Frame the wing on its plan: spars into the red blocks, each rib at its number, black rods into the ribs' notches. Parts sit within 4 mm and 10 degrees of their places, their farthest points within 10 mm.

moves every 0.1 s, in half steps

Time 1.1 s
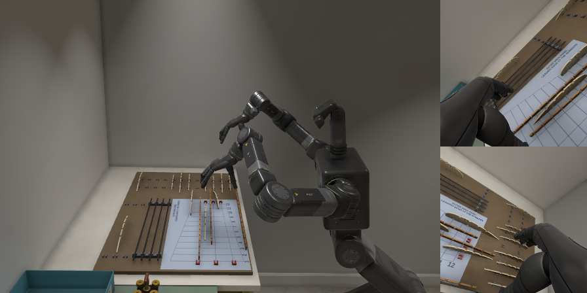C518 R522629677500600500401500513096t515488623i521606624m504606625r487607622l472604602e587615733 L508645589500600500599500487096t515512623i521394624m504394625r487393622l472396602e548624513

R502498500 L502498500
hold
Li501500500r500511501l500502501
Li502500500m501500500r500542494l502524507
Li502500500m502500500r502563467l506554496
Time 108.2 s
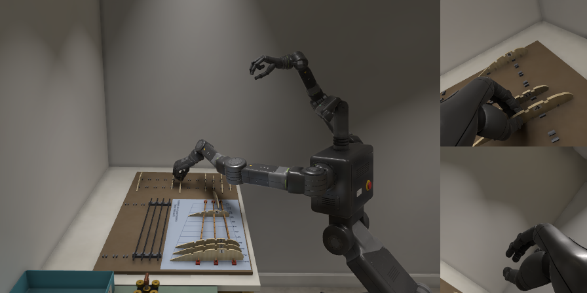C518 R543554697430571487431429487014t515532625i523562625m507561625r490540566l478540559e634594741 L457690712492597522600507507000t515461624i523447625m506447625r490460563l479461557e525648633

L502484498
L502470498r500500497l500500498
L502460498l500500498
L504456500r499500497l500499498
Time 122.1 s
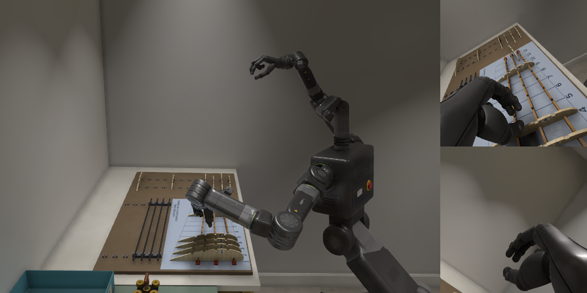C518 R543553697430571487431429486014t515532625i523562625m507561625r490540566l478540559e634594741 L500677575517598512511510401014t515468624i524439626m506438625r490460566l478461560e561654523

hold
hold
hold
hold
L500494520500494500500
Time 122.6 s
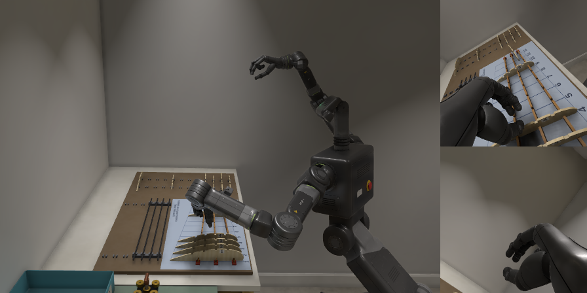C518 R543554697430571487431429486014t515532625i523562625m507561625r490540566l478540559e634595741 L500677575517598512511510401014t515468624i524439626m506438625r490460566l478461560e561654524

L498492544500486500500
L497490580500476500500
L495488606500466500500
L493484628500460498500
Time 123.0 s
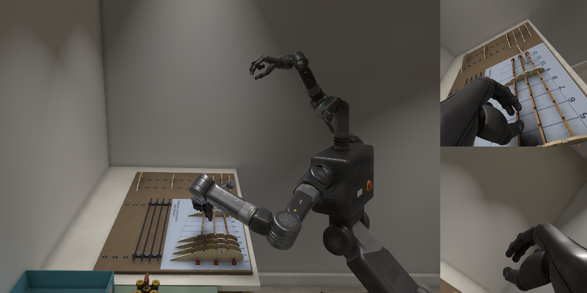C518 R543554697430571487431429486014t515532625i523562625m507561625r490540566l478540559e634595741 L499676587516598514525510404014t515468624i524439626m506438625r490460566l478461560e560653524

L491484640500456498500
L491484648502454498500
L491486648502454500500
L491486646502454500500
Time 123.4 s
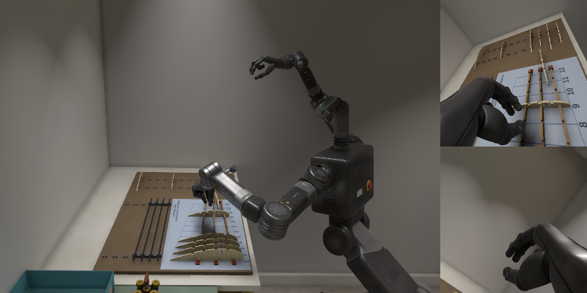C518 R543554697430571487431429486014t515532625i523562625m507561625r490540566l478540559e634595741 L497674610514598517548509413014t515468624i524439626m506438625r490460566l478461560e551646528

L491488646502454500500
L491492646502452500500
Re498498498 L491498650502452500500e413434595
L491502648500452500500
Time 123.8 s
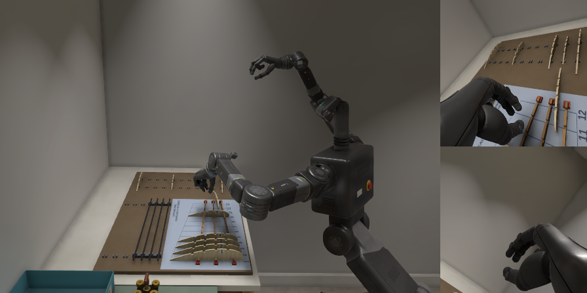C518 R543554697431571487431429486014t515532625i523562625m507561625r490540566l478540559e634594741 L494673641508597521574508434014t515467624i524439626m506438625r490460566l478461560e536636542

L491504648500452500500
L491508646502452500500
L489512646502454500500
L491516644502454500500e454462674
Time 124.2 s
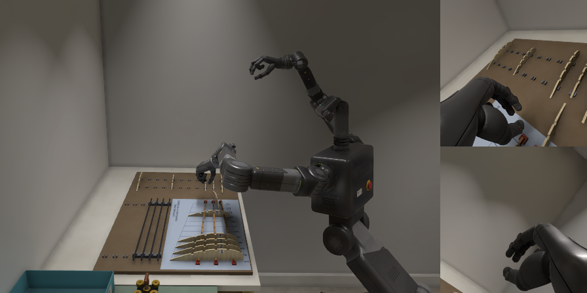C518 R543554697431571487431429487014t515532625i523562625m507561625r490540566l478540559e634594741 L492674666503597523589507456014t515468624i524439626m506438625r490460566l478461560e522625569

L491518646500454502500e472468684
L491520646500452502500
L491520642502454500500
L493520634502456500500
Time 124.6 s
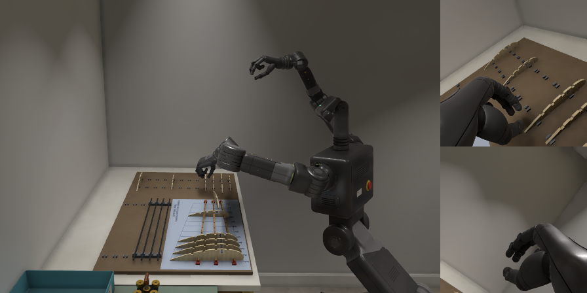C518 R543554697431571487431429487014t515532625i523562625m507561625r490540566l478540559e634594741 L490679696496597523599507487014t515467624i524439626m506438625r490460566l478461560e519621603

L495518618502462500500
L497524582500474500500e529520614
L498528546500484502500
L498520516
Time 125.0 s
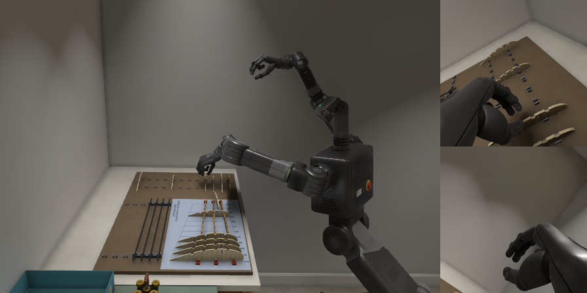C518 R543554697430571487431429487014t515532625i523562625m507561625r490540566l478540559e634594741 L488684714492597522600506506014t515468624i524439626m506438625r490460566l478461560e523625626

hold
L500498498502500500500
hold
L502498498
